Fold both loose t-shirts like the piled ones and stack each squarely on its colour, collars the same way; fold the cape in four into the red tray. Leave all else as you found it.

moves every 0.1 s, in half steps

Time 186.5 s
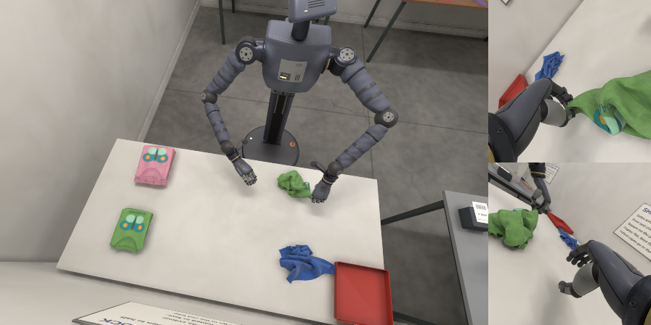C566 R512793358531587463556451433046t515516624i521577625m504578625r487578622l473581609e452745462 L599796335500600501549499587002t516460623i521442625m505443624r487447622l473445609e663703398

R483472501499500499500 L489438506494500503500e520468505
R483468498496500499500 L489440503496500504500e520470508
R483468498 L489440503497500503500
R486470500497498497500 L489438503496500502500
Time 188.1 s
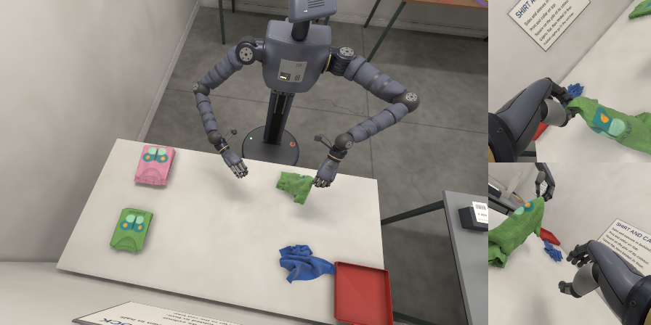C566 R500765357538581455553441438046t515516624i521577625m504578625r487578622l473581609e442736467 L587743337491598484548518586002t516460623i521442625m505443624r487447622l473445609e673684404

R486466500496500496500 L483440501494500503500e501476501
R489466500496500496500 L482438502496502504500e496474499
R490464502496500496500 L482438502494500503500e496474499
R489464500496500496500 L480438501493500504500
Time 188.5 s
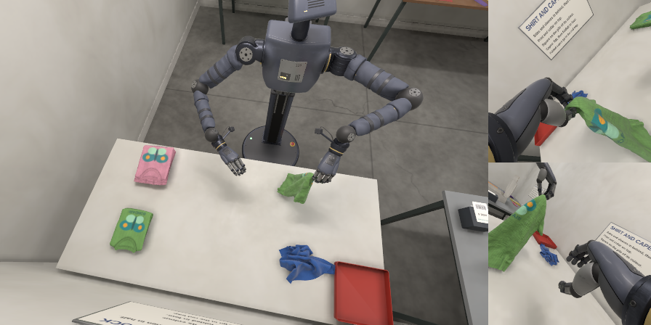C566 R498758357540578453551438440046t515516624i521577625m504578625r487578622l473581609e440735468 L583730337489597480548523585002t516460623i521442625m505443624r487447622l473445609e672678404

R489466500496500496500 L480440501493500504500
R490464499496500496500 L480440501494500503500
R492464500494500497500 L480438501494500503500
R489462500494500497500e489486503 L482440499493500504500
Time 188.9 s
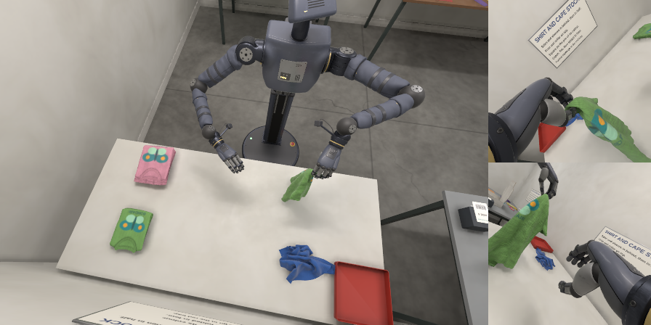C566 R495750357542576450549434443046t515516624i521577625m504578625r487578622l473581609e439733469 L579717337486596476547528584002t516460623i521442625m505443624r487447622l473445609e671674403

R490464502496500496500 L479438499493500504500
R490462502 L479440499494500503500e490472496
R492464500497500497500 L479438499493500504500e487470496
R490462499496500496500 L479440499493500504500
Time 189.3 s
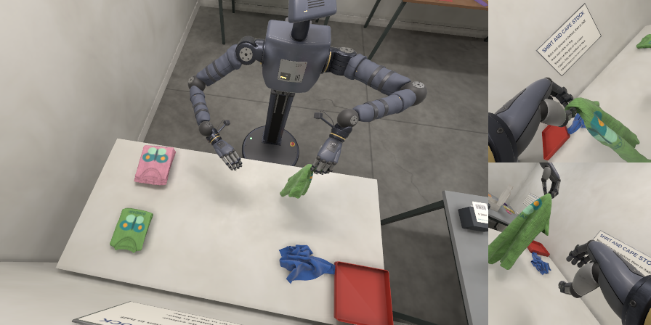C566 R493742357544573448548432444046t515516624i521577625m504578625r487578622l473581609e437730470 L574703337483594471546534582002t516460623i521442625m505443624r487447622l473445609e669669402

R492464500496500496500 L476440499494500503500
R493468502496500496500 L479446499494500503500
R496482502 L489468500
hold
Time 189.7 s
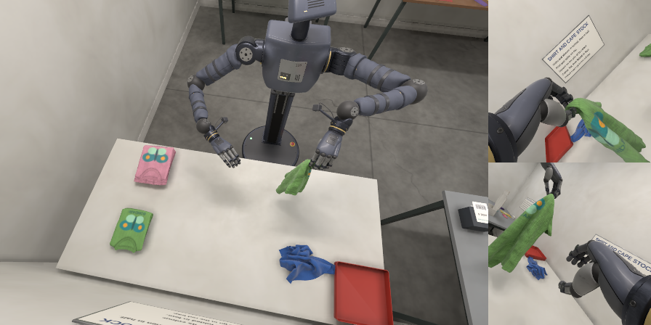C566 R492736357546571446546429446046t515516624i521577625m504578625r487578622l473581609e436729470 L570693337481593467546538581002t516460623i521442625m505443624r487447622l473445609e666665401

Li499508497
hold
hold
hold
